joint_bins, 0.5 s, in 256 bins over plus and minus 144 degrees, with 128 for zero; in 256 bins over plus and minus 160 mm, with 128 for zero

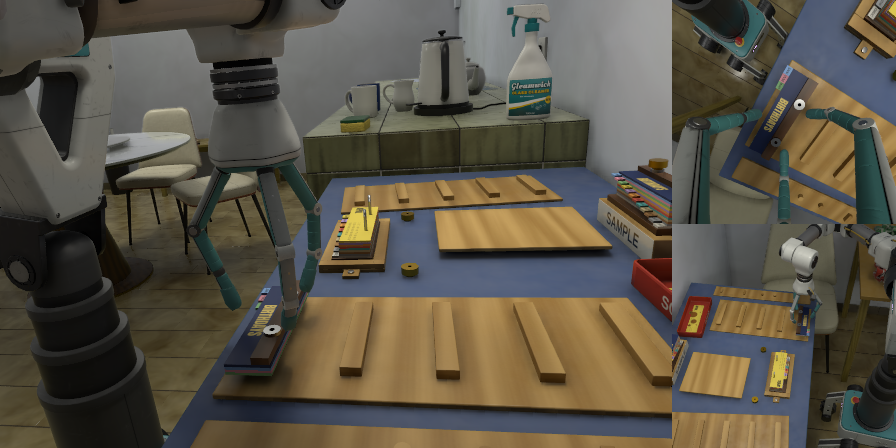R joints 93 49 -83 122 -91 94 -114, 411 -129 855, 0 0 -100, 99 11 0, 77, tips 0 -45 199, 39 22 199, -39 23 199. Torso joints 254. Camera 606 -539 1084, -27 91 -32, 96 26 -8

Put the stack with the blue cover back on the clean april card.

126 128 127 128 126 127 128 111 128 128 128 127 128 128 128 128 128 128
